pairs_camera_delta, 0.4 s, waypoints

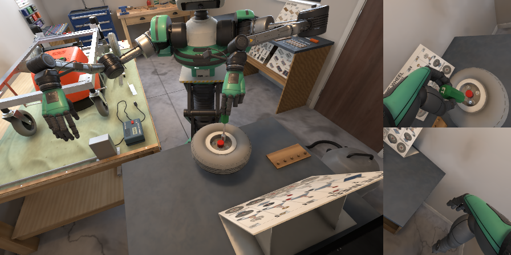R -418 -6 645, 7 73 68, 39 61 -69, 95, tips 15 -8 124, 21 102 126, 4 102 125, -12 103 122, -27 100 104. L 132 -70 673, 6 73 68, 21 -68 70, 22, tips 16 -28 124, 24 -67 125, 7 -63 125, -10 -43 56, -22 -42 51. Base. Camera 690, -7 -72 -69

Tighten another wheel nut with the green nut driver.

R: position x=+0 y=+0 z=+0 rotation rx=+0.0 ry=-0.1 rz=+0.1 grip=+1 thumb thumb_x=+0 thumb_y=-1 thumb_z=+0 index index_x=+0 index_y=+1 index_z=-1 middle middle_x=+0 middle_y=+0 middle_z=+0 little little_x=+0 little_y=+1 little_z=-1 | L: position x=+0 y=-1 z=-1 rotation rx=+0.4 ry=+0.2 rz=+0.0 grip=-14 thumb thumb_x=+3 thumb_y=-18 thumb_z=-5 index index_x=-1 index_y=+10 index_z=-3 middle middle_x=+0 middle_y=+6 middle_z=-2 ring ring_x=+0 ring_y=+1 ring_z=+0 little little_x=+0 little_y=+0 little_z=+0 | base forward=+0 left=+0 turn_left=+0.0
